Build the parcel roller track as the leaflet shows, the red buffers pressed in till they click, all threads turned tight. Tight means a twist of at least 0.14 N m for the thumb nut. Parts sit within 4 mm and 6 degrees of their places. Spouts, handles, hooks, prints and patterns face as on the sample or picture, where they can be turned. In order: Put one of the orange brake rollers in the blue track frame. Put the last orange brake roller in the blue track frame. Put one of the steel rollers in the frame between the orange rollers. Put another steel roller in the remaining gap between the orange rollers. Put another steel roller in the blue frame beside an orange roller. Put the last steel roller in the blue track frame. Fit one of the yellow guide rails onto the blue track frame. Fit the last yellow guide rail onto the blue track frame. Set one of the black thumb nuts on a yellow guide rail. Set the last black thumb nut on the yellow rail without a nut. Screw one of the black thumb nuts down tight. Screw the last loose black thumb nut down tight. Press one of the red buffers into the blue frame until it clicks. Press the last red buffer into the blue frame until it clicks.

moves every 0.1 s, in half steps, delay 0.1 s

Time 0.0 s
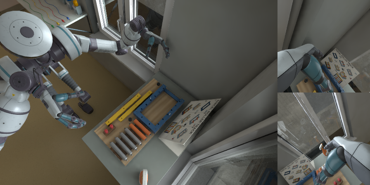C560 R436674328582554519513514402119t521486652i530630654m506630655e322705275 L535705436508543410402487485119t521513652i530370654m506370654e465779524

hold
B500497500
B500491500
B500482500
B500475500
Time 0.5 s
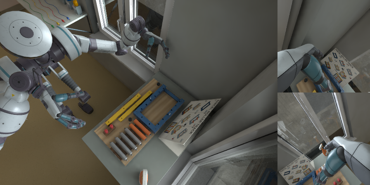C560 R435674326582554519513514402119t521486652i530630654m506630655e320705273 L533705434507542410402487486119t521513652i530370654m506370654e463779521

B500471500
B500472500
B500478500
B500488500
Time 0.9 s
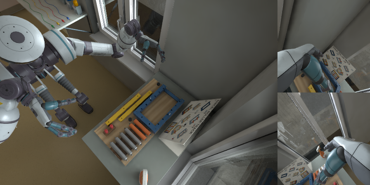C560 R427674318582553519513514402119t521486652i530630654m506630655e314705267 L526704425508543410402487485119t521513652i530370654m506370654e457779515

hold
hold
hold
hold
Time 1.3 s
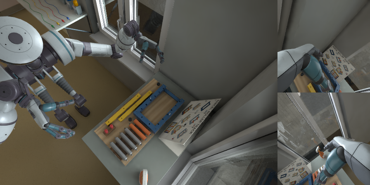C560 R427674317582554519514514402119t521486652i530630654m506630655e312705264 L525705425508543410402487485119t521513652i530370654m506370654e455779513

hold
hold
hold
hold
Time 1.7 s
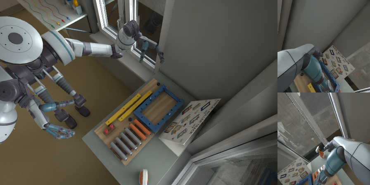C560 R426674317582554519513514402119t521486652i530630654m506630655e312705264 L525705424508543410402487486119t521513652i530370654m506370654e455779513

R500496500e506506500 L500496500
R498486501e522512503 L498486501e498484507
R499472503e534512508 L498472501e497468511
R499460503e537502511 L499458503e496454514
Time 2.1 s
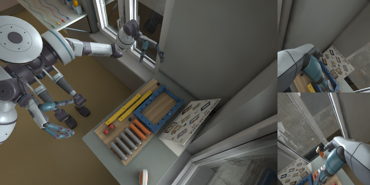C560 R426671317582553519514514402119t521486652i530630654m506630655e316706265 L525702425508543410402487486119t521513652i530370654m506370654e455776514

R501448502e536492514 L501448502e498444513
R501440502e538482515 L501438502499500498500e502436514
R501444502e534480514 L500442500e504442511
R500454500e523480512 L500454500e500452506
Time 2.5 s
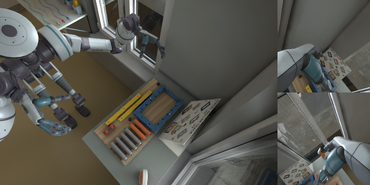C560 R426661317582553519514514402119t521486652i530630654m506630655e322704267 L524691425508542410402488486119t521513652i530370654m506370654e455767516

R500460500497500499500e516478510 L500460500e497456503
R500456500e514476510 L500456500e497454503
R500452500e518472511 L500452500e499450504
R500454500e518472511 L500454500e499452504
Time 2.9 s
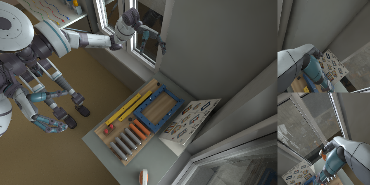C560 R426651317583553519514513402119t521486652i530630654m506630655e327698270 L524681425508542410402488486119t521513652i530370654m506370654e455754517

R502458499e516476512 L500458500e499454503
R502458499e517476513 L500458500e499456503
R502460499e519476513 L500458500e499456503
R500462500e519480515 L500460500e499458503
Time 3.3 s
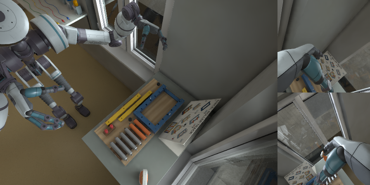C560 R426642317583553519514513402119t521486652i530630654m506630655e330693272 L524672425508542410402488486119t521513652i530370654m506370654e455745518

R500462500e524484517 L500464500e497458503
R502472499501500502500e523492518 L502472499e492464502
R503484497e518502517 L502484499501500502500e488474502
R504498499e513510513 L501498497e492488501
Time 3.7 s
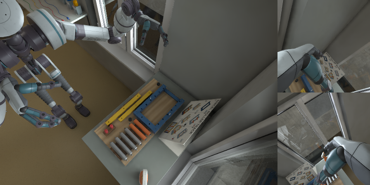C560 R426636317582554519514514402119t521486652i530630654m506630655e334692276 L525666425508542410402487486119t521513652i530370654m506370654e454738519

hold
R502504499
hold
hold
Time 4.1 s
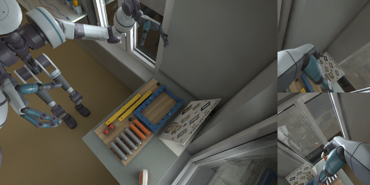C560 R426637317582554519514514402119t521486652i530630654m506630655e335693276 L525667424507543410402487486119t521513652i530370654m506370654e453738519

Rt500501500i500499500m500499500 L499500484495500497500
Rt500504501i500496501m500495500 L500506462488500495500
Rt500507501i500493501m500492500 L497510440482500495500
Rt500509501i500491501m500490500 L495510426477498493500
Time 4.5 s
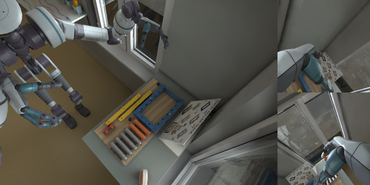C560 R426636317582554519514514402115t522490653i530625655m506626654e335693276 L525668418508536407402488487119t521513652i530370654m506370654e452742514

Rt500511500i500490500m500490500 L485506414474500490500
Rt500511500i500490500m500489500 L477502409471502488500
R498498501t500511500i500490500m500489500 L468494407469502489500
Rt500510500i500490500m500489500 L462488407467504490500
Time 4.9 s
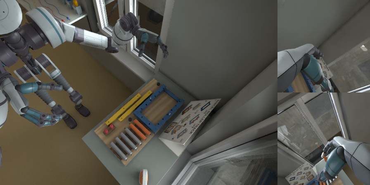C560 R426636317582554519514514402087t522504653i530612655m506612654e335693276 L521667400509517402401493489119t521514652i530370654m506370654e449754499

Rt500511500i500489500m500489500 L454482410465506490500
Rt500511500i500490500m500489500 L446476412465506488500
Rt500510500i500490500m500489500 L438470417465506488500
Rt500510500i500490500m500489500 L431462422465508488500
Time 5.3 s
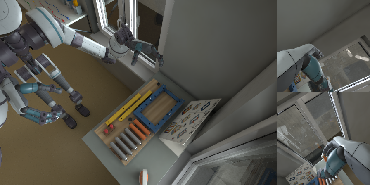C560 R426636317582554519514514402064t522516653i530600655m506600655e335693276 L512662384506496400400498494119t521514652i530370654m506370654e445764485

Rt500509500i500489500m500489500 L422458428465510488500
Rt500509500i500489500m500489500 L416452435464510486500
Rt500509500m500494500 L409448441462512487500
Rt500510500i500494500m500495500 L405442447462514487500
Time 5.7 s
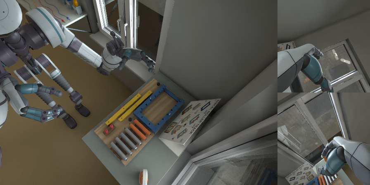C560 R426636317582554519514514402039t522527653i530587655m506586655e335693276 L495652370498472404400506500119t521514652i530370654m506370654e436773463

Rt500501499i500496499m500498499 L400440457462514487500e448522418
Rt501512497i500488497m500493498 L394436465460514488500e464514447
Rt500501500i500498500m500498500 L390434477460514486500e482506476
Rt500502500i500499500 L386434484460516486500e496500487
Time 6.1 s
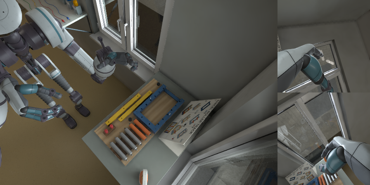C560 R426636317582554519514514402022t522536652i530577653m506580653e335693276 L474639362486448415401516507119t521514652i530370654m506370654e426777446

Rt501511497i500493498m500497499 L389436494462516485500e490500474
Rt499499501i500502501m500500501 L395442500464516486500e470504447
Rt500503500i500499500m500499500 L413452505471512488500
Rt499493502i500506502m500502501 L433464507479510492500
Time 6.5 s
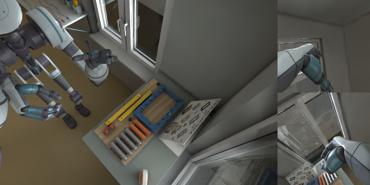C560 R426636317582554519514514402019t522539652i530577654m506580654e335693276 L449625363471430435405529511119t521514652i530370654m506370654e420778435

L462480506488506495500
L487492504
hold
Ri500501500
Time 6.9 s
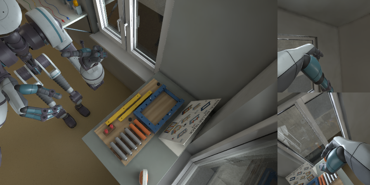C560 R426636317582554519514514402024t521536653i530580655m506580654e335693276 L444622364468427439406531512119t521514652i530370654m506370654e417778431

hold
hold
hold
B500503500
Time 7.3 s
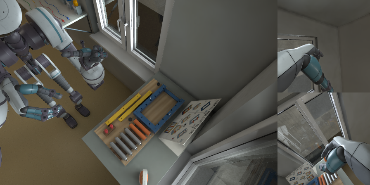C560 R426636317582554519514514402025t521535653i530581655m506580654e335693276 L444622364468427439406531512119t521514652i530370654m506370654e418778431

B500507501
B500512502
B500518503
B501523503
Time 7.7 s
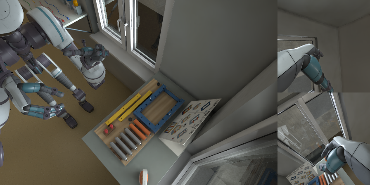C560 R429636320582553520514514402025t521535653i530581655m506580654e339693280 L447622367469427439406531512119t521514652i530370654m506370654e420778435

B501527504
B501530504
B500534505
B501536505
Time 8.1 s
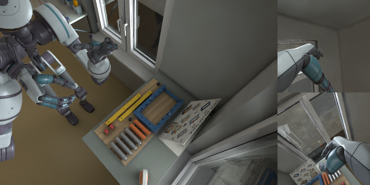C560 R438636329582554520515514402025t521535653i530581655m506580654e346693286 L455622376469427439406531511119t521514652i530370654m506370654e426778442

B501538506
B501539506
B500540506
B500540506
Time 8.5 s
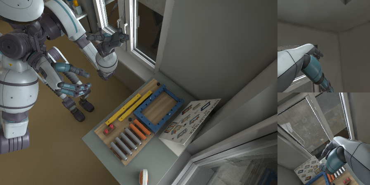C560 R451636342582554522517514402025t521535653i530581655m506580654e359693297 L467622389470427438405531509119t521514652i530370654m506370654e437778455

B501539505
B501536505
B501534505
B500531505
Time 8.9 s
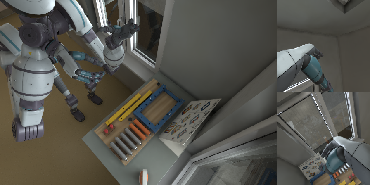C560 R463636356581554523518514403025t521535653i530581655m506580654e372693309 L478622403471427438405531508119t521514652i530370654m506370654e448778468

B500527504
B500523503
B501518503
B501513502
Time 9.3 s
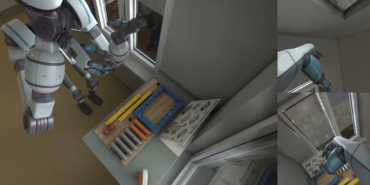C560 R471636366581554524519514403025t521535653i530581655m506580654e383693320 L487622414472427438405531506119t521514652i530370654m506370654e456778480

B500508501
R499502496502500500500
hold
R496498499
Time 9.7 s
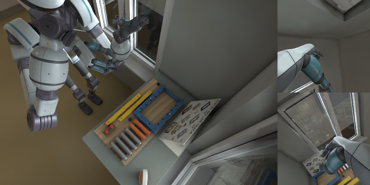C560 R473636368581553524519514403025t521535653i530581655m506580654e384693322 L488622415472427438405531506119t521514652i530370654m506370654e458778481

hold
hold
hold
hold
